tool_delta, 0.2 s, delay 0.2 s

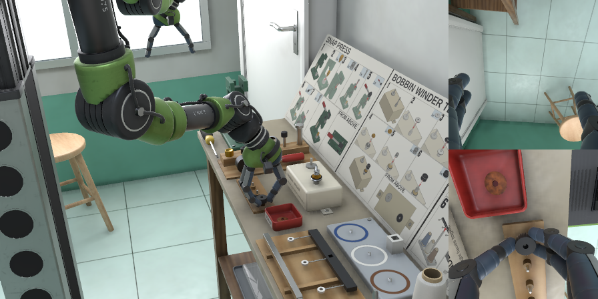R 49 660 1145, -2 100 0, -98 -2 -21, 15, tips 0 -16 145, 12 15 146, -12 17 146. L -212 466 1817, 0 100 0, -98 0 -20, 126, tips 0 75 145, 12 -74 147, -12 -74 147. Base. Camera 689, -3 42 91, 100 6 0

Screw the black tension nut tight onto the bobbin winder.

R499501484500500500485t500507498i500494498m500493498 L500500500 B500500500
